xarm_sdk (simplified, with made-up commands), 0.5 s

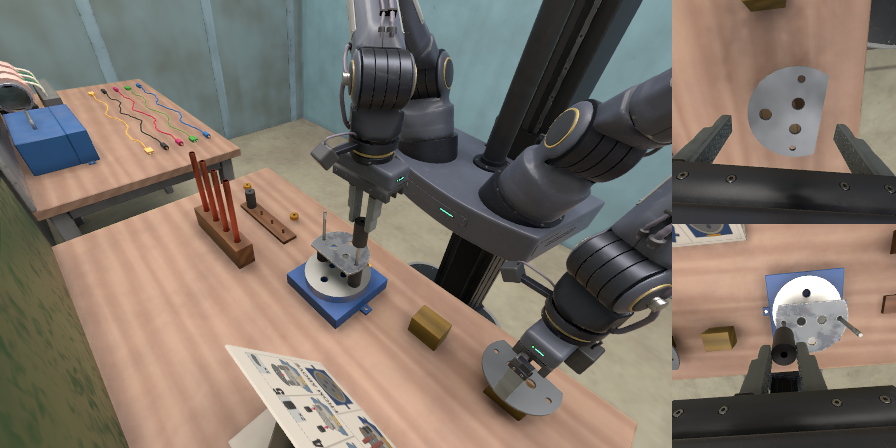R 425 73 219, 0 0 -100, 21 -98 0, 26. L 303 364 87, 0 0 -100, -100 -2 0, 110. Base. Camera 694 397 552, -43 -64 -64, -86 52 5
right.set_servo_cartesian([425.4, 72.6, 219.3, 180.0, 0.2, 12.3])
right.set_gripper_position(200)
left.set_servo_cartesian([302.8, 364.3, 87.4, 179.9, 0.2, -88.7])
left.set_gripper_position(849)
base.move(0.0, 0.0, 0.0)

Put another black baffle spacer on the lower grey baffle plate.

right.set_servo_cartesian([426.3, 72.6, 169.5, 180.1, 0.3, 12.3])
right.set_gripper_position(7)
left.set_servo_cartesian([303.0, 364.4, 87.2, 179.9, 0.2, -88.7])
base.move(0.2, 0.0, 0.0)
